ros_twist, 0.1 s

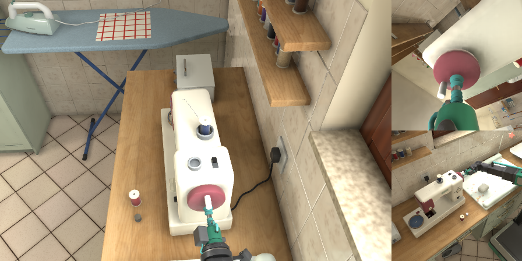R 421 -603 1045, 100 7 0, -2 38 -92, 40. Camera 36 -553 1747, 67 -4 -74, -6 -100 0

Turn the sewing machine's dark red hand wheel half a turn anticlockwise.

twist: {linear: {x: 0.031, y: 0.001, z: 0.000}, angular: {x: 0.00, y: 0.00, z: 0.00}}
gripper: {position: 0.000}
